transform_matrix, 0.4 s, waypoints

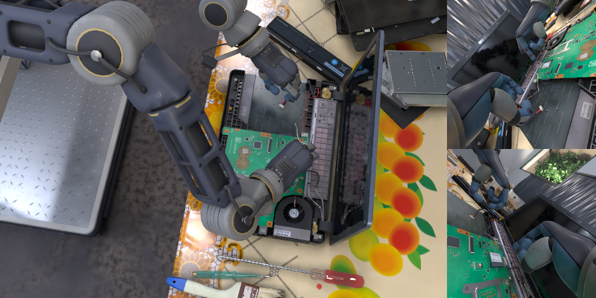R 865 -163 62, 35 44 -83, 52 65 56, 0, tips 17 37 67, 15 40 104, 5 37 62, -8 34 56. L 818 -45 50, 30 -19 -93, -80 49 -36, 8, tips 14 -24 90, 15 -53 91, 5 -36 63, -9 -34 55. Camera 790 -483 936, -8 33 -94, 99 16 -2
right matrix: -0.781 0.517 0.349 0.865 0.624 0.649 0.435 -0.163 -0.002 0.558 -0.830 0.062; gripper: 0.000; thumb: 0.017 0.037 0.067; index: 0.015 0.040 0.104; middle: 0.005 0.037 0.062; ring: -0.008 0.034 0.056
left matrix: -0.523 -0.797 0.303 0.818 -0.852 0.488 -0.187 -0.045 0.001 -0.356 -0.934 0.050; gripper: 0.008; thumb: 0.014 -0.024 0.090; index: 0.015 -0.053 0.091; middle: 0.005 -0.036 0.063; ring: -0.009 -0.034 0.055

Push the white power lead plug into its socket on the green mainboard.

right matrix: -0.784 0.514 0.348 0.864 0.620 0.649 0.440 -0.163 0.000 0.561 -0.828 0.062; index: 0.015 0.041 0.104; middle: 0.005 0.036 0.063; ring: -0.009 0.034 0.056
left matrix: -0.509 -0.821 0.258 0.819 -0.861 0.485 -0.154 -0.042 0.001 -0.300 -0.954 0.042; thumb: 0.014 -0.025 0.090; index: 0.015 -0.054 0.091
